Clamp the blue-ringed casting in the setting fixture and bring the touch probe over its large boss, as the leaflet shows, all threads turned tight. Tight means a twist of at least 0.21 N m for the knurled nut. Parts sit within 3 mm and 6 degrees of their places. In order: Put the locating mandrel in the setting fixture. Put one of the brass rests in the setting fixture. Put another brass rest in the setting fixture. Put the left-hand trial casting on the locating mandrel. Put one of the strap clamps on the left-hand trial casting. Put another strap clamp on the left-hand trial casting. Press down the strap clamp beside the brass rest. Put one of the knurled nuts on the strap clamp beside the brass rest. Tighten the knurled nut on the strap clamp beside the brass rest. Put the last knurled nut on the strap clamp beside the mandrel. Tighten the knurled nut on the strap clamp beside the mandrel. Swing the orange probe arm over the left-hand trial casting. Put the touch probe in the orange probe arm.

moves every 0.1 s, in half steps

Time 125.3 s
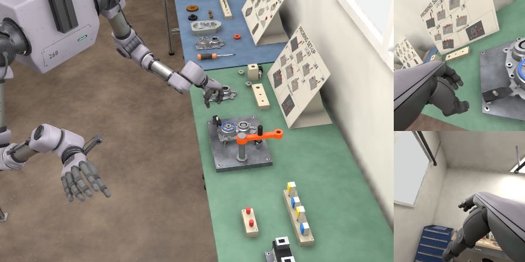C542 R426718441560544433493420441096t515488623i526605624m505606625r484606622l460602603e325748510 L499809642492600499422493438037t515479624i523427626m505427625r489460566l473463559e414748670

L500500500
hold
B502502500
B510510500
B520521500
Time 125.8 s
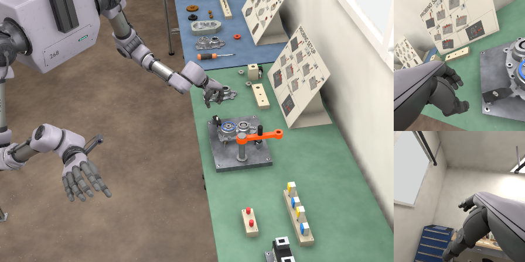C542 R428718441559544433493419441096t515488623i526605624m505606625r484606622l460602603e327748510 L500809643491600500422493438037t515479624i523427626m505427625r489460566l473463559e416748671

L507496501500500500500 B528528500
L504498501 B529529499
B522522499
B511511500
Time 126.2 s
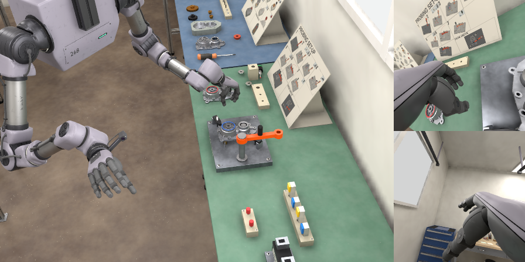C542 R445717443560544433493420441096t515488623i526605624m505606625r484606622l460602603e343748512 L517808644491600500422493438037t515479624i523427626m505427625r489460566l473463559e432748672

hold
hold
hold
hold
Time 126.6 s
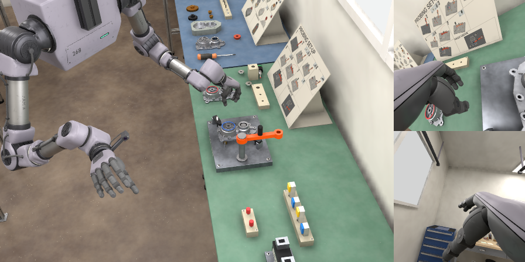C542 R445718443559544433493420441096t515488623i526605624m505606625r484606622l460602603e344748512 L517809644491600500422493438037t515479624i523427626m505427625r489460566l473463559e433748672

hold
hold
L504500522500498500500
L511500549502494501500
